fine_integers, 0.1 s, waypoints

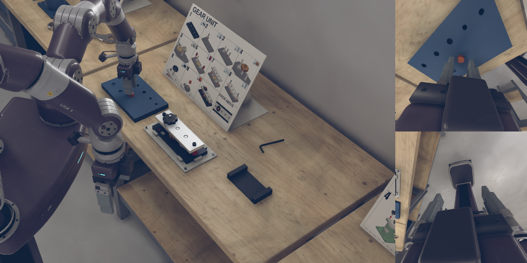R 284 -26 337, 0 0 -100, 0 -100 0, 94. L 46 669 59, 0 0 -100, -1 -100 0, 34. Base. Camera 659 -737 1256, -18 71 -68, 97 25 0
28431,-2566,33706,31400,1,-13,9400,4612,66889,5927,-31404,90,-64,3391,0,0,0

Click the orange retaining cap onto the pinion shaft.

28451,-2553,33704,31410,0,-15,9400,4612,66889,4927,-31403,93,-66,3391,5,-4,-4
